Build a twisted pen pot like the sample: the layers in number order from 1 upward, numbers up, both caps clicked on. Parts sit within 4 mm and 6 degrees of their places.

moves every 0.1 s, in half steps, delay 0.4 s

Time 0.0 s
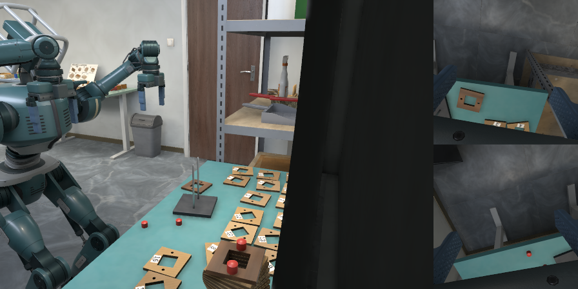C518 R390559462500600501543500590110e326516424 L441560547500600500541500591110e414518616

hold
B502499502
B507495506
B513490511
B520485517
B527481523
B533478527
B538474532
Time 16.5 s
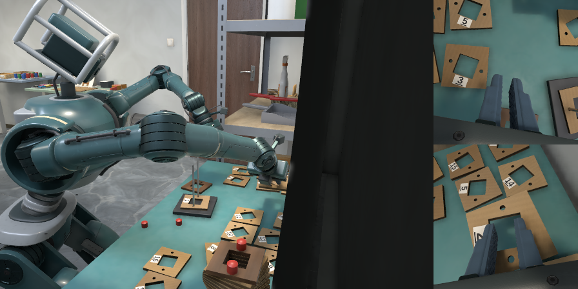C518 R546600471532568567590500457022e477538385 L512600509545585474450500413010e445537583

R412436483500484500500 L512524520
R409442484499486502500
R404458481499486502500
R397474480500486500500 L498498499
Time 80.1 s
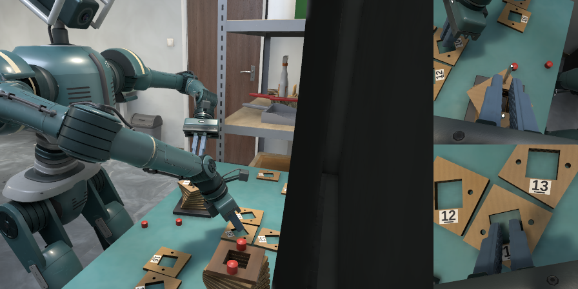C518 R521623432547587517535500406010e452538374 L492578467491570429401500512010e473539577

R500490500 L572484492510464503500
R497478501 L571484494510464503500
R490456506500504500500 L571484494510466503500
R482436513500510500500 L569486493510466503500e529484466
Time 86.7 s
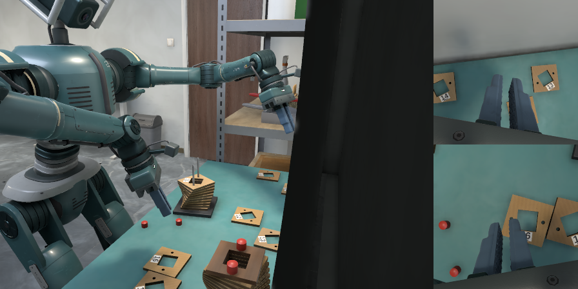C518 R474598408539592504512499401010e424519345 L558558461538587468436500423010e498529540

R482540423498492504500e436530485
R487530443e458516494
R493516469499498502500
hold
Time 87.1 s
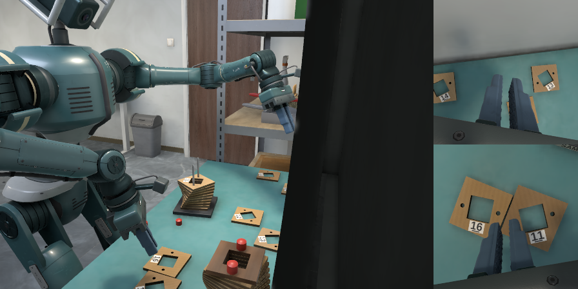C518 R469610384534594509523500403010e400526335 L558559461538587468436500423010e498529540

hold
hold
hold
hold
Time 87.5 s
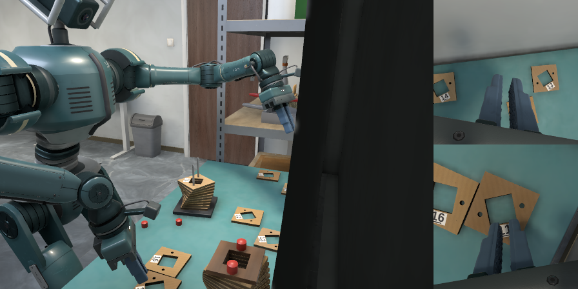C518 R467615376533594509526500403010e394528334 L558558461538587468436500423010e498529540

R507510504
R515520510
R520528513500502500500
R522532514
R521534511500502500500
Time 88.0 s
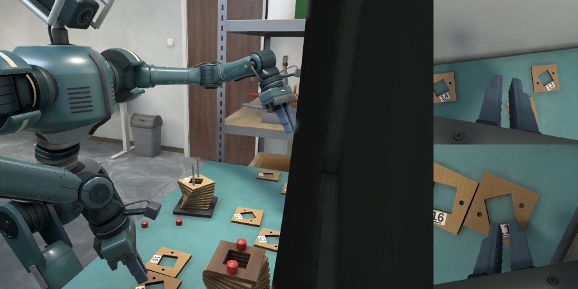C518 R467615377533594509525500403010e394528334 L558559461538587468436500423010e498529540

R517532507
R510520503
R504508500501500498512
hold
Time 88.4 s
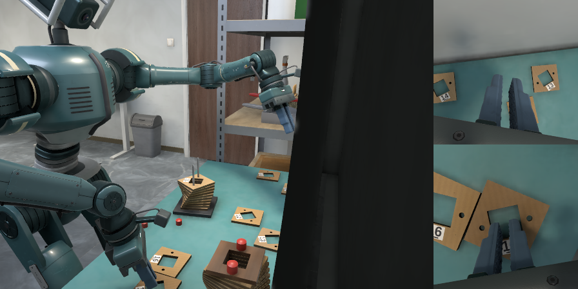C518 R472622380533594508524500403010e403531336 L558559461538587468436500423010e498529540

hold
hold
R500498500500500500507
R500490500
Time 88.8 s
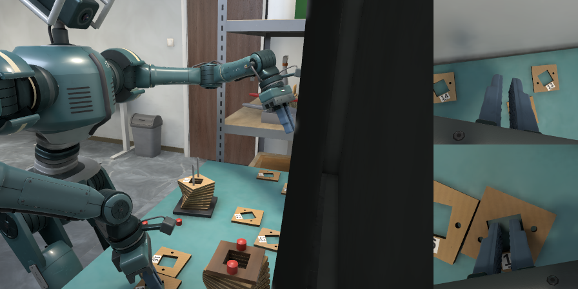C518 R473625380533594508524500403020e405533336 L558558461538587468436500423010e498529540

R500478504
R502458517500502500500
R505440534499506502500e509476500
R509430557499510502500e530472507
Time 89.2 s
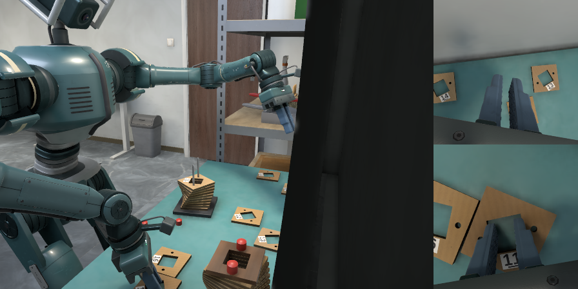C518 R473624380533594508524500403021e404532336 L558559461538587468436500423010e498529540

R512426576500512500500e547476513
R513430583500514500500e560478522
R514432586500514500500e570474530
R514434586500514500500e575470537
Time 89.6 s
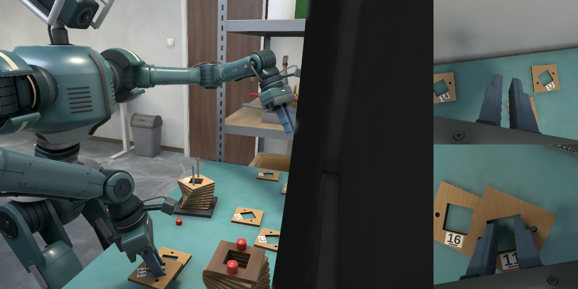C518 R474612387533594507520500402021e407528337 L557559461538587468436500423010e498529540

R516432587500516500500
R516432587500516500500
R514434586500516500500
R515436589500516500500e574464570
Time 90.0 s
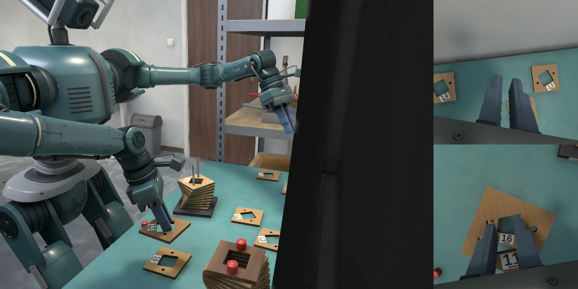C518 R477599403534594504511500401021e417524341 L558559461538587468436500423010e498529540

R515442592500516500500e570462577
R516458599502514501500e567470587
R516476603502512501500
R519498607500512500500
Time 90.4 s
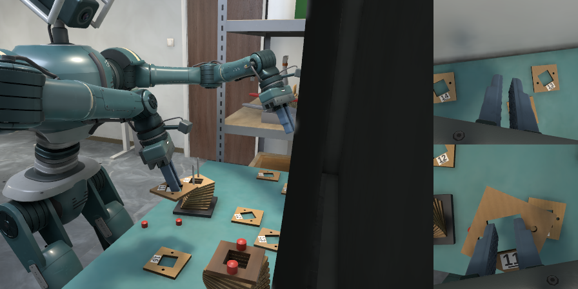C518 R481582425534594499497500400021e438515356 L558559461538587468436500423010e498529540

R517518601500512500503
R514526582501508498500
R509524557501504498500
R505516530
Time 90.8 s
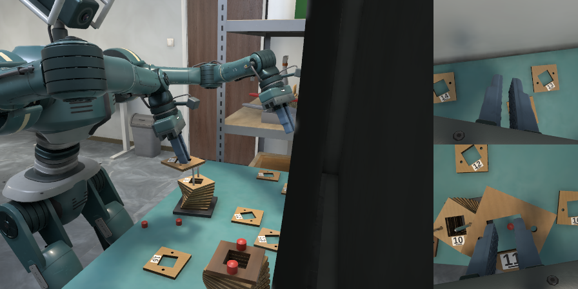C518 R484576444534594496488500401021e449511371 L558558461538587468436500423010e498529540

hold
hold
hold
R500500500
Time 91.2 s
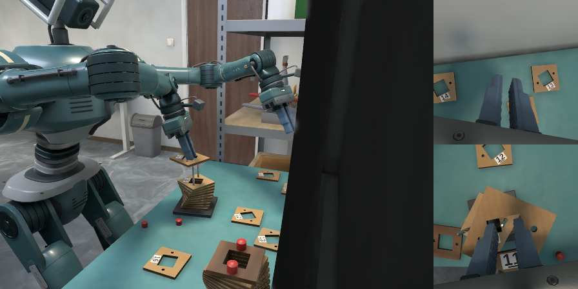C518 R486581460534594494482500402020e458514390 L558558461538587468436500423010e498529540

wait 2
R506502514500500500506
R513504527
R516506535
R516506533
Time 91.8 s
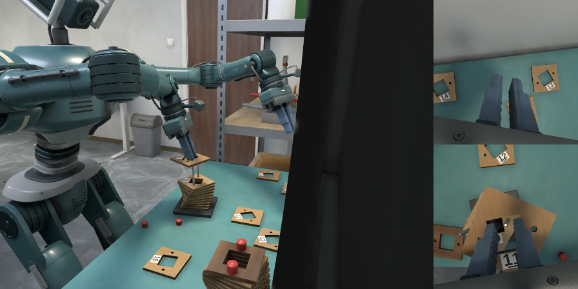C518 R486581460534594494483500402020e458515391 L558559461538587468436500423010e498529540

R509508521
R503510508
R500512500
R500518500
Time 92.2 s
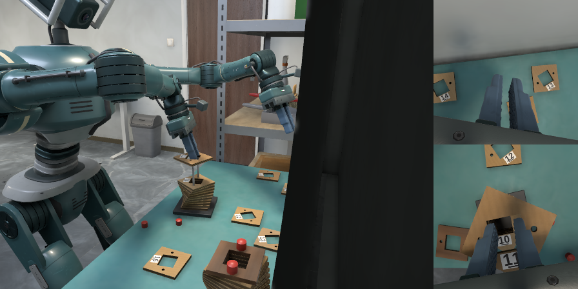C518 R489582466534594494483500402020e460516398 L558559461538587468436500423010e498529540

R500530500
R500546500
R500566500
R500574500e503534511
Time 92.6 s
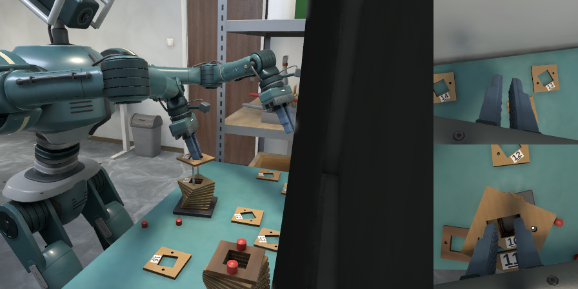C518 R490585468534594494483500402020e460518399 L558558461538587468436500423010e498529540

R500550500
R500520500
R500504500
hold
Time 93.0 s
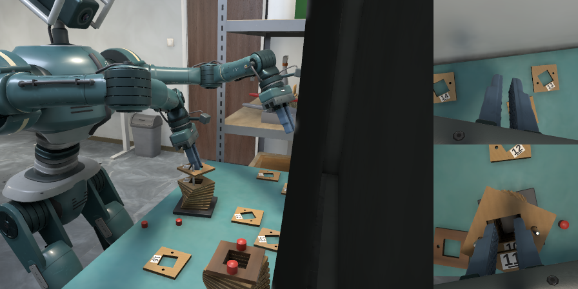C518 R490594468534594494483500402020e461523400 L558558461538587468436500423010e498529540

R500500500500500500490
hold
hold
hold
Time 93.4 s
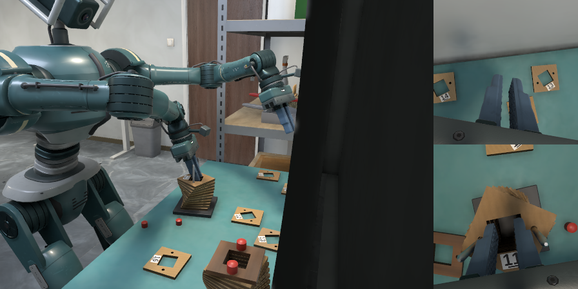C518 R490601468534594494483500402020e461526401 L558558461538587468436500423010e498529540

hold
hold
R500466500
R501430498 L498504499500498500500
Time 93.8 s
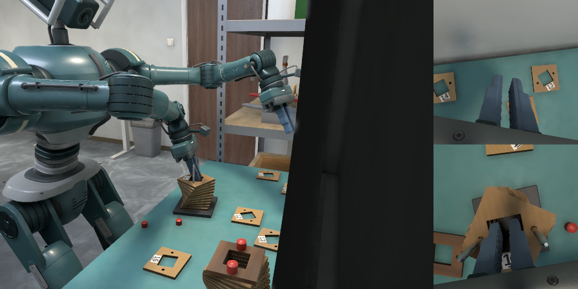C518 R490601468534594494483500402010e461526401 L558559461538587468436500423010e498529540

R501408494 L490520497501492503500
R507406483498500499500 L480542494501484503500
R519428451499496497500 L471560491500474504500
R531460419500494496500 L466568491501468507500
R538486400499492493500 L464572490503464508500
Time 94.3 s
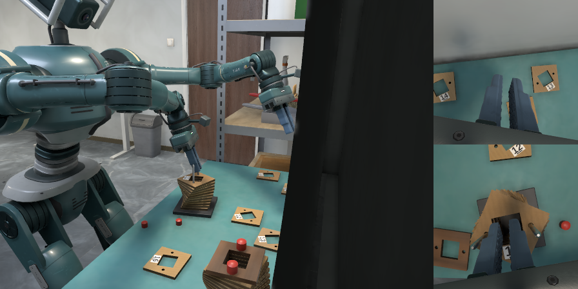C518 R490591468534594494483500402010e461522400 L557559461539587468437500423010e498529540

R538502400499492493500 L468568492503464506500
R537518402499490493500 L469564495502464505500
R536534406499490493500e465516430 L468562492501464507500
R536548410499490493500e463522433 L467564494503462508500
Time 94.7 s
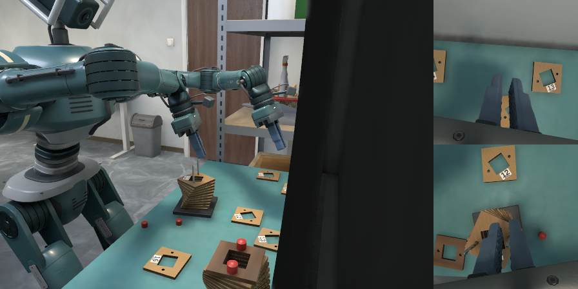C518 R496578452538593495487500401010e456513384 L550574458541589479457498410010e498535539

R533556416500490491500e467532447 L467564494501464507500
R531564419500490491500 L467566494501464507500
R531570424499490493500 L465568493503464506500
R529572427499492493500 L463572490503464506500
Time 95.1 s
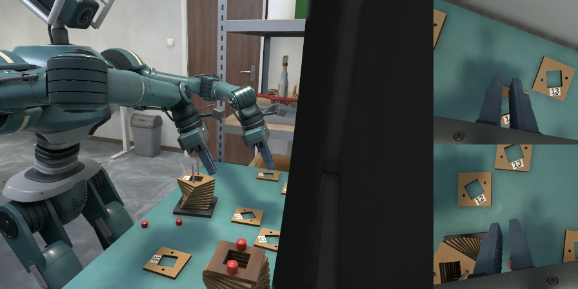C518 R504585432543590498494500400010e448517368 L543588457540591491483498401010e498541534

R527570431499494493500 L460574490501466507500
R522558441500496496500 L465566493500474504500
R517542459499496497500e489514490 L473550495501484503500
R509522478 L484528496
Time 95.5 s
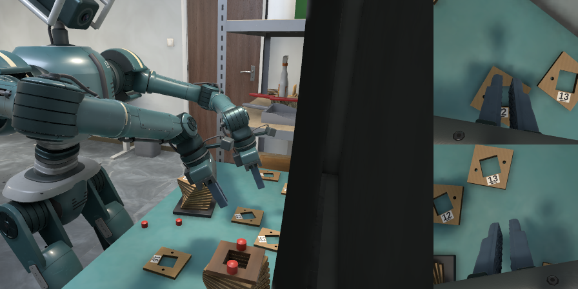C518 R510600415548588501501500400010e441526358 L536603455536593503510499401010e497548527

L495508497
R500500500
L500500500
L502504501
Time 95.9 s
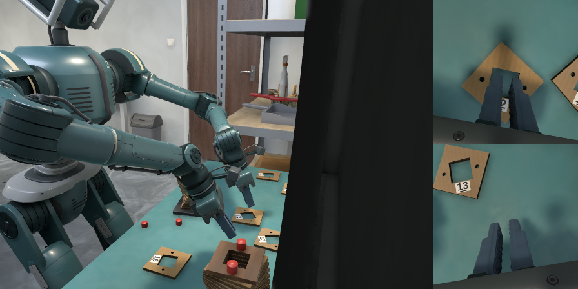C518 R514609405550587502504500400010e439530356 L530614454533594508524500403010e496555523

L502518501
L504534500
L503538499
L502534501
L502522501
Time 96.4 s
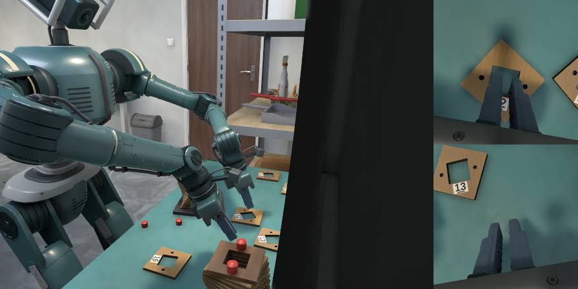C518 R514609405550587502504500400010e439530356 L530615454533594508524500403010e495555522

L500508500500500500513
hold
L500500500
hold
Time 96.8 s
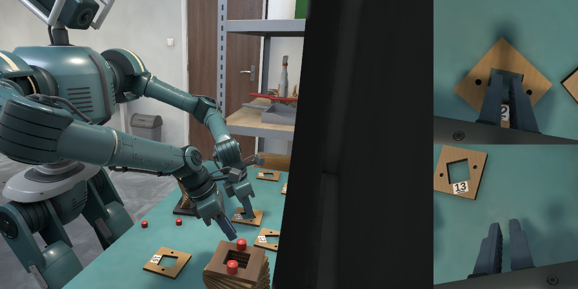C518 R514609405550587502504500400010e439530356 L530622454533594508524500403010e494558522

L500498500500500500507
L500490500
L500478500
L497454501500504500500e509474509
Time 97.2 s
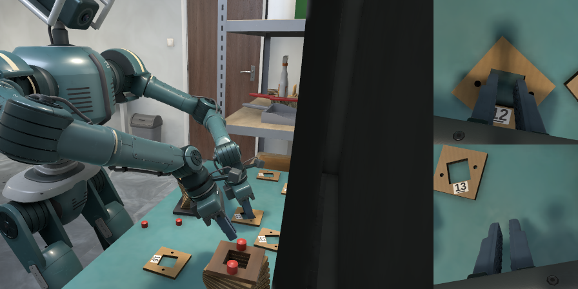C518 R514609405550587502504500400010e439530356 L530623454533594508524500403020e494558521

L491432500500508500500e512464515
L483414502500512500500
L476404503500516500500
L473400504500518500500
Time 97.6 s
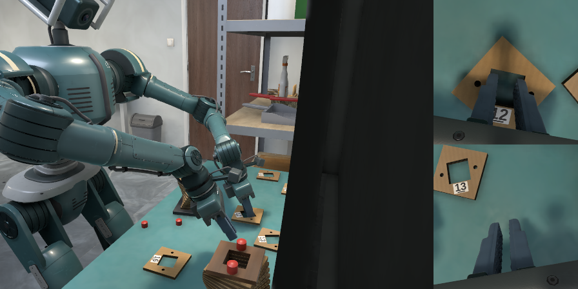C518 R514609405550587502504500400010e439530356 L530620454533594508523500403020e495556522

L466402505500520500500
L449412507500520500500
L434424511501520503500
L418446514501520503500
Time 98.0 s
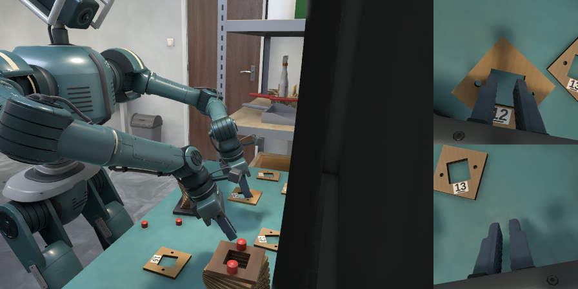C518 R514609405550587502504500400010e439530356 L527604454534594505515500401020e497549526

L408464517500520500500
L401482516500518500500e502478510
L401496516500516500503e503474506
L418504514501510503500e503486499
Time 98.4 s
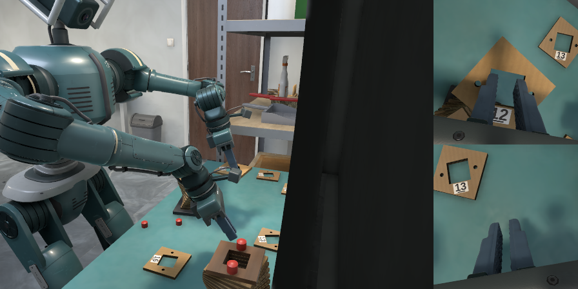C518 R514609405550587502504500400010e439530356 L514583456534594499498500400020e498541532

L440504512501506503500e502490492
L468502506e503488495
hold
hold
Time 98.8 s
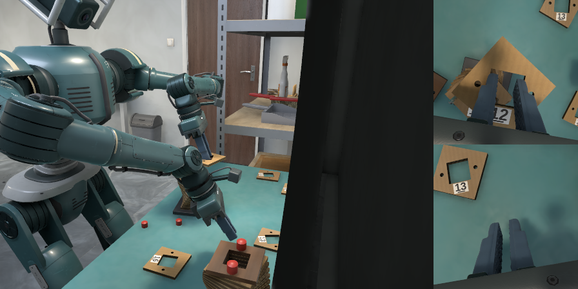C518 R514609405550587502504500400010e439530356 L495579460535594495486500401020e499537534

hold
R514502512 L505504512500500500507
R530506525 L509508525
R550510542 L512510533502498501500
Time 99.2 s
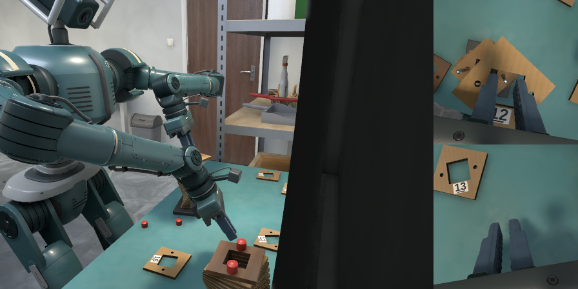C518 R514609405550587502504500400010e439530356 L487580461534594494483500401020e499535533

R565512552 L512510533
R571514558 L508510520
R568514556 L503510506
R554510544 L500512500
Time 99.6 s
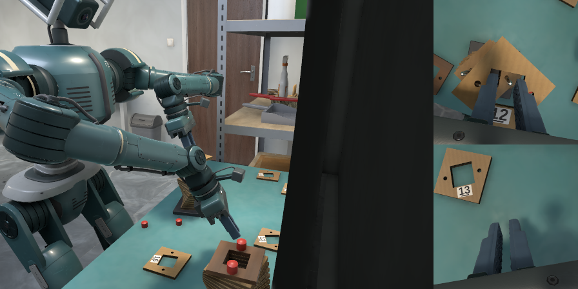C518 R518610409550587502504500400010e444532362 L489581465534594494483500401020e498536538

R539508529 L500518500
R521504516 L500530500
L500546500
L500558500
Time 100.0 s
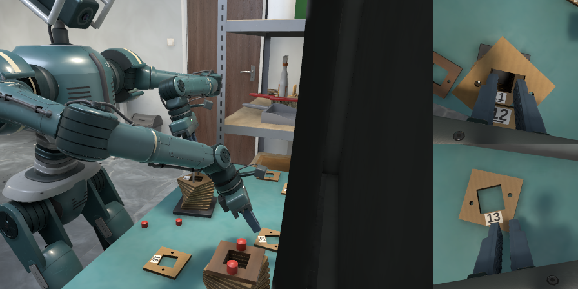C518 R533613421550587502504500400010e453537377 L490583468534594495484501401020e497537542

L499560502
L497542501
L500518500
hold
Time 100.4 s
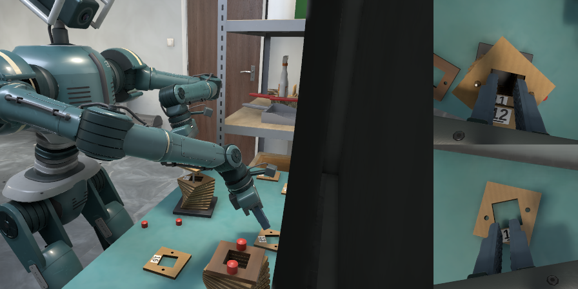C518 R537614424550587502504500400010e454538380 L490591468533594495484501401020e496542542

hold
L500500500500500500490
hold
hold
